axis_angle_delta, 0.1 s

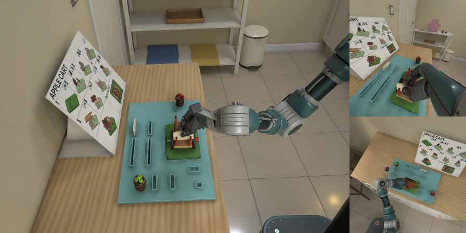R 584 -83 117, 54 -4 -84, 7 -99 9, 1, tips 15 36 124, 24 53 126, 6 52 125, -10 43 56, -22 42 51. Base. Camera 599 548 750, 1 -74 -67, -100 0 -2

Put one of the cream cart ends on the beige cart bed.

position: 0.0 0.0 -0.5; gripper: 0.1; thumb: 0.0 0.7 -0.2; index: 0.0 -0.2 -0.1; middle: 0.0 -0.4 -0.2; ring: 0.0 -0.1 0.0; little: 0.0 0.0 0.1
base: 0.0 0.0 0.0
